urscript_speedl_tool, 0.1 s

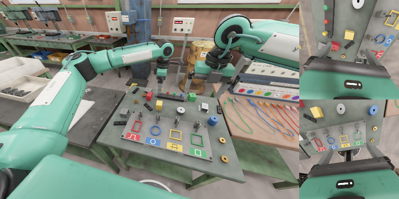R 211 260 311, 0 100 0, 97 0 -24, 110. L 69 356 500, 0 100 0, -20 0 -98, 110. Base. Camera 558, 0 69 73, 100 0 0

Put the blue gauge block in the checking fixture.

speedl(in_tool([0.016, 0.022, 0.028, 0.00, 0.00, 0.00]), a=5) # right
rq_move(0) # right
speedl(in_tool([-0.005, 0.000, 0.049, 0.00, 0.00, 0.00]), a=5) # left
rq_move(0) # left
set_base([0.000, 0.000, 0.00])
